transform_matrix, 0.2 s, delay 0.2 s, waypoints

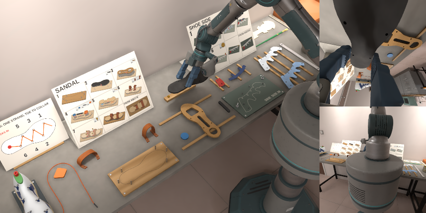R 410 438 151, -24 41 -88, -94 -32 10, 55. Base. Camera -699 937 1354, 63 -20 -75, -31 -95 0
matrix: 0.238 -0.942 -0.237 0.410 -0.852 -0.320 0.415 0.438 -0.466 0.103 -0.879 0.151; gripper: 0.055
base: 0.000 0.000 0.000

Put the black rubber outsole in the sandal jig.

matrix: 0.241 -0.941 -0.238 0.409 -0.850 -0.323 0.416 0.440 -0.468 0.102 -0.878 0.152; gripper: 0.045
base: -0.029 0.037 0.000
